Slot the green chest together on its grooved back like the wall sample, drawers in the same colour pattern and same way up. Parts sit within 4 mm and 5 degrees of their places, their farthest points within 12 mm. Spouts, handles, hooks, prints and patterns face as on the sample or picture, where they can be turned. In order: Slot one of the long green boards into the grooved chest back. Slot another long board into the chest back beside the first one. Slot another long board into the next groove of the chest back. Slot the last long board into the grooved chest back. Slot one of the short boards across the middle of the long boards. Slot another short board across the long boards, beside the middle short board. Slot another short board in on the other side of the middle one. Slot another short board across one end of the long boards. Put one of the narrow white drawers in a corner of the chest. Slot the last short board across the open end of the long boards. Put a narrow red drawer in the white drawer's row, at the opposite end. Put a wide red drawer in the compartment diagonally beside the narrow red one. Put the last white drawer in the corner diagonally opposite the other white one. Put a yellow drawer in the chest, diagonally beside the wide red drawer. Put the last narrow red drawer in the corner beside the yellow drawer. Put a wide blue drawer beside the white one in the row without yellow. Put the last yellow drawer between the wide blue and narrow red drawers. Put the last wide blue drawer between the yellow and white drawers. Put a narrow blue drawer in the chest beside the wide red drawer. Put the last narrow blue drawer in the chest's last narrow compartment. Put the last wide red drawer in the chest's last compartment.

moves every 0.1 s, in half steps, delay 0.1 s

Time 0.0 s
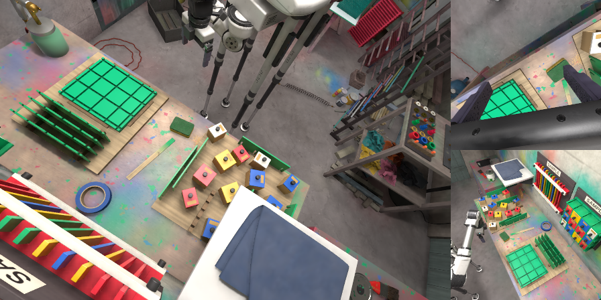C566 R506648401500600500566499425110e475620481

hold
B504502499
B514508496
B528515493
B541523489
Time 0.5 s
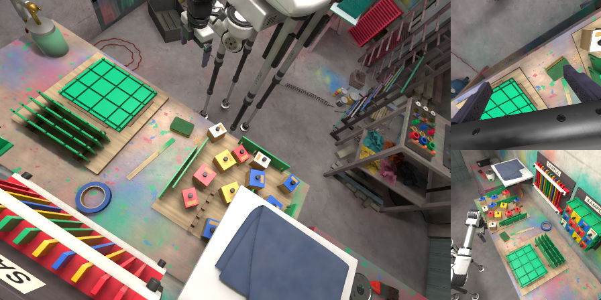C566 R504648399500600499565499424110e475620479

B550527487
B555530486
B554529486
B549527487
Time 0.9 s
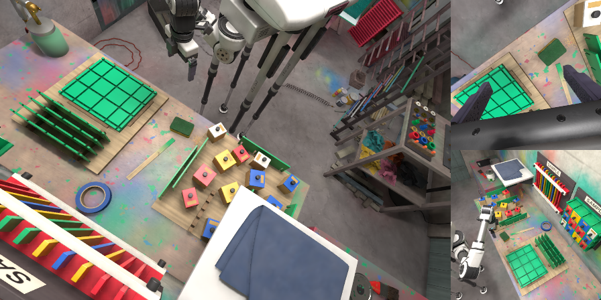C566 R493648380500600500563499422110e467620464

B540522489
B527515493
B513507497
hold
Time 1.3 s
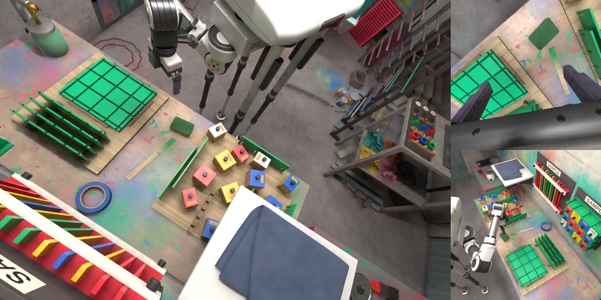C566 R483649367501600500560500420110e459620450

hold
hold
hold
hold
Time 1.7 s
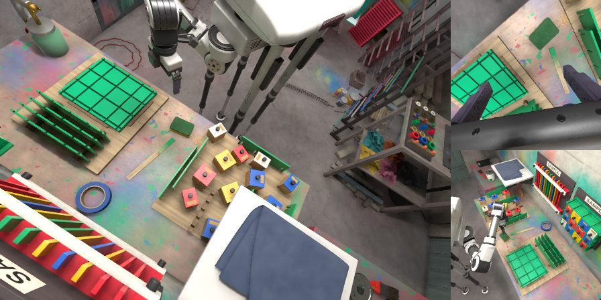C566 R484648367500600500560499420110e459620449

hold
R491504499500504500500
R479510497500508500500
R456518495500516500500
R438524491500522500500
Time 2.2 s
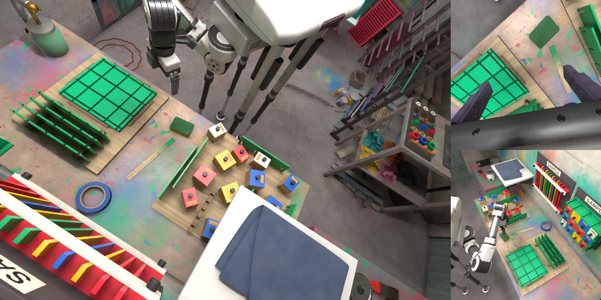C566 R482649367501600500558499419110e459620449

R417534488500530500500
R403540487500536500460e498512508
R396542488500538500460e497510505
R396542488499538502460
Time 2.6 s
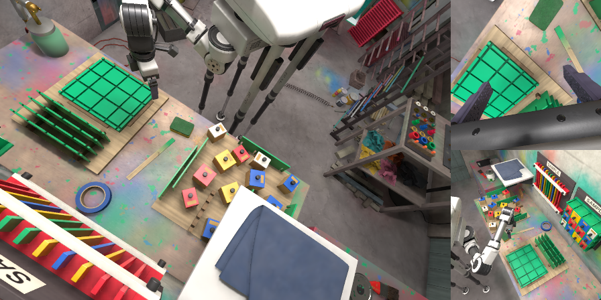C566 R467655365501600500542499409110e458623451

R397542486499538502500
R395544485501538503460
R395542485501538503460
R395542485499538502460
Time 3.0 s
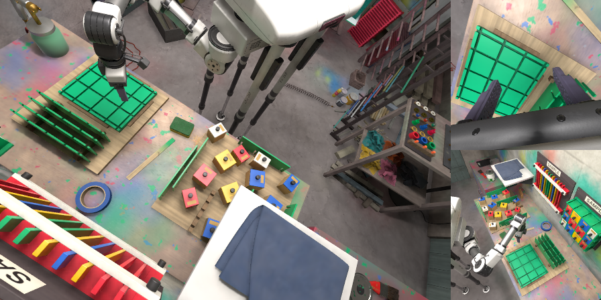C566 R446664362501600500517500401073e456626449

R397542486499540502463
R395542485499540502500
R395540485499538502500
R395542485499538502500
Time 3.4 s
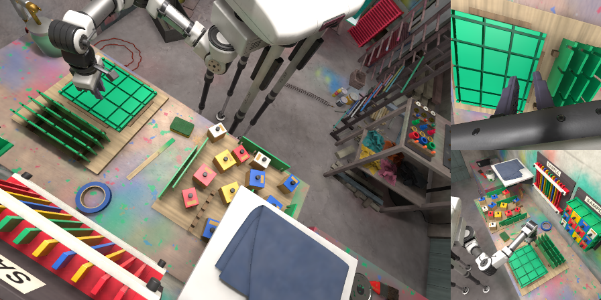C566 R426672359501600500490500401022e452630444

R397542486499538502500
R400540485499538502500
R409536486499534502500
R424530488499528502500
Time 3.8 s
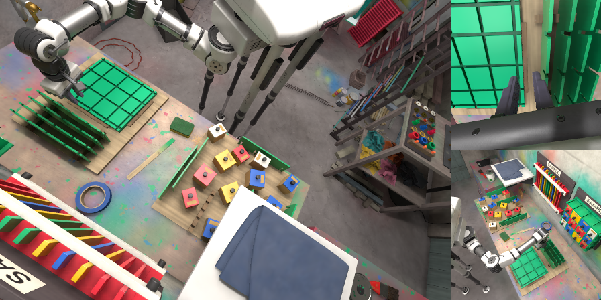C566 R405681356501600499464500407022e448635435

R447522492499520502500
R466514494500512500500
R484506495500506500500
hold
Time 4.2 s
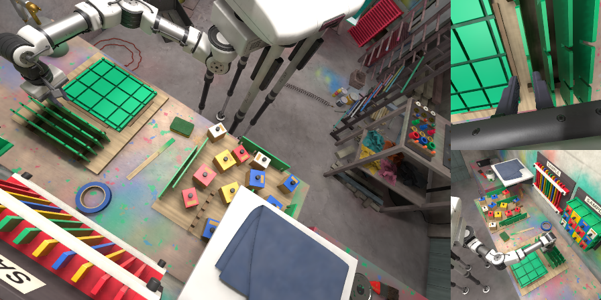C566 R393686354501600499451500413022e445638427

hold
hold
R499506497499500502500
R501514494
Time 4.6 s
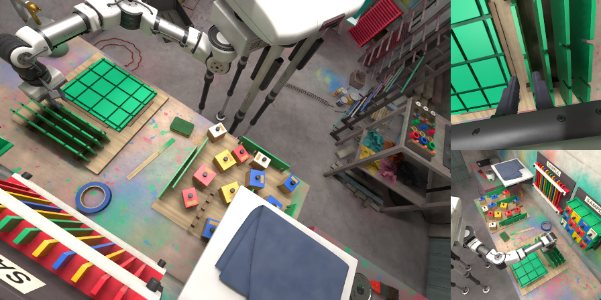C566 R393686354501600499450500413022e445639427

R501528494
R501540494501500503500
R500546496
R499544497
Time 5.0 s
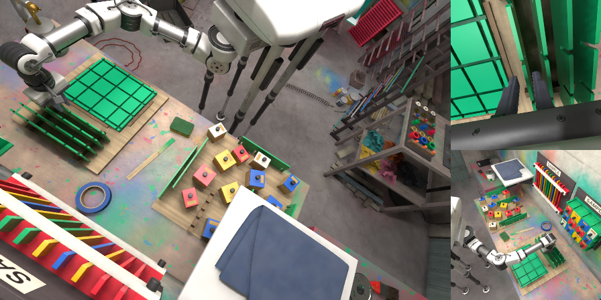C566 R393692352500600499450499414022e445641427

R500532500
R500522500500500500478
R500510500
R500506500
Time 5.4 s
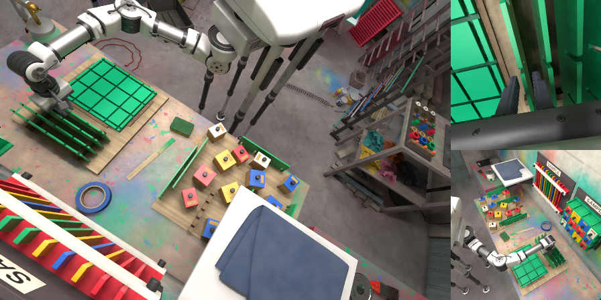C566 R393698352499600499450499414022e444644428

hold
R500502500
hold
hold
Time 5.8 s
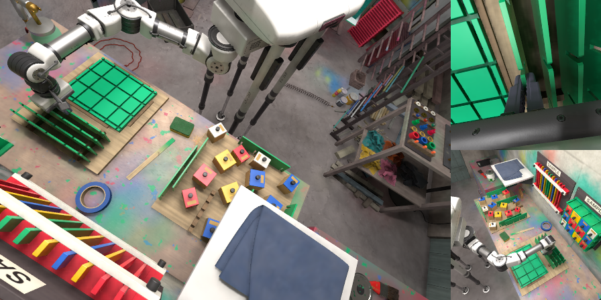C566 R393698352499600499450499413005e444644428

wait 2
R500488500
R502474501
R504460505
R510456515
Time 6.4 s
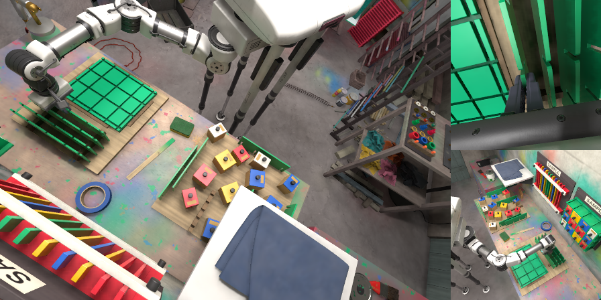C566 R393695352499600499450499413005e444643428

R524464542e515470546
R540476570
R552490593
R559498602
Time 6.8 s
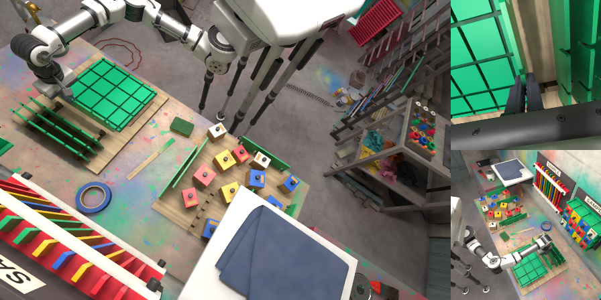C566 R399689362499600499450499413005e447638436

R562502604
R564504605
R563504606
R563506606
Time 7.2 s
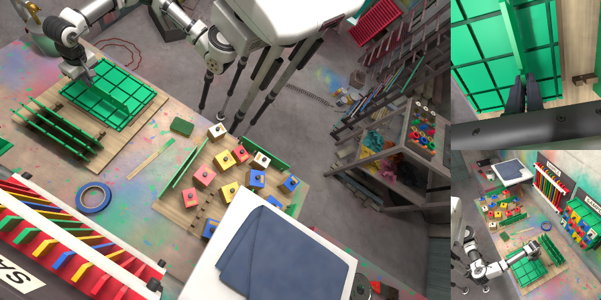C566 R411689383499600499450498413005e456636459

R563506606
R562506604501500498500
R557508596
R550508585
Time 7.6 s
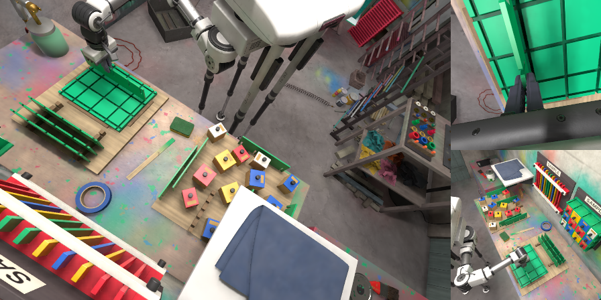C566 R423690403499600499450499413005e470636478

R537508563501500498500
R523506539
R510506518
hold
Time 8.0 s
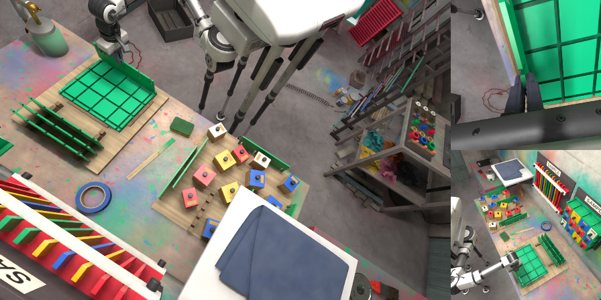C566 R429692415499600500450499413005e481638489

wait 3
R498502499
R498504499502500501500
R497504498
R497506498502500501500
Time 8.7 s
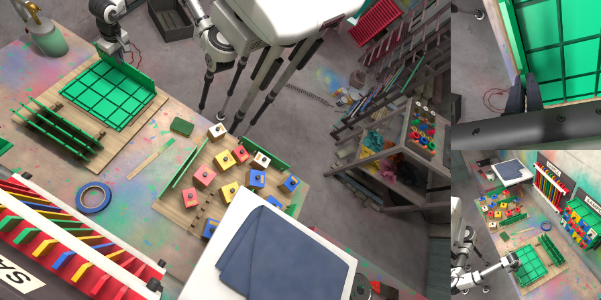C566 R429692415499600500450500414005e482638489

R498508499
R500510500
R500510500
R500510500498500499500
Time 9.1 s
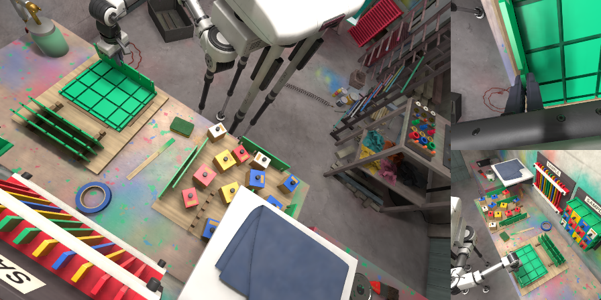C566 R429694415499600501450500414005e481638489

R500508500
R502508501498500499500
hold
hold
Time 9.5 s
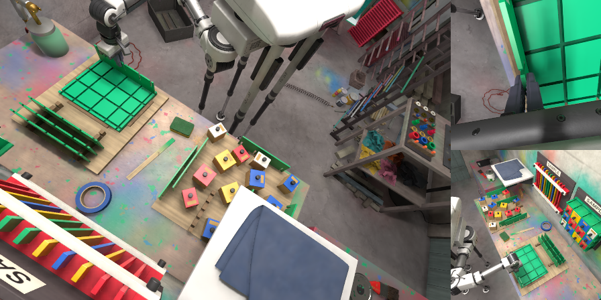C566 R429695415499600500450499414005e481639489

hold
R503504499
hold
R504512498
R503522499
R501528498
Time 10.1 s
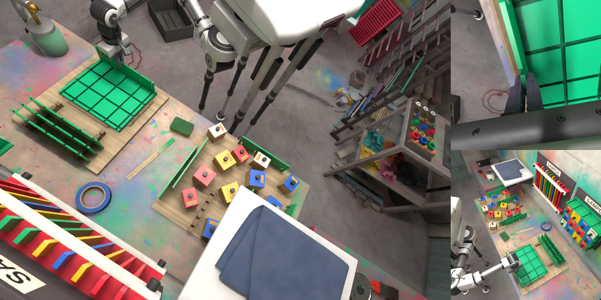C566 R429696415499600499450499414005e481640490

R501532498
hold
hold
R500516500
R502508501500500500515
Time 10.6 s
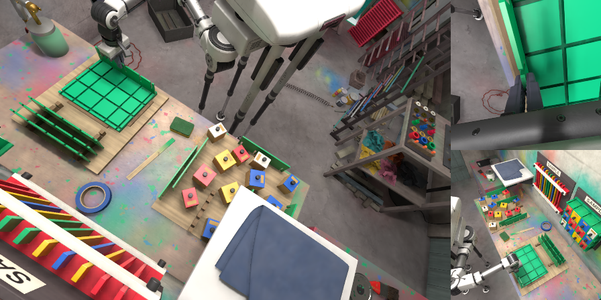C566 R429697415499600499450499414005e481640490

R502504501
R500502500
R500500500
hold
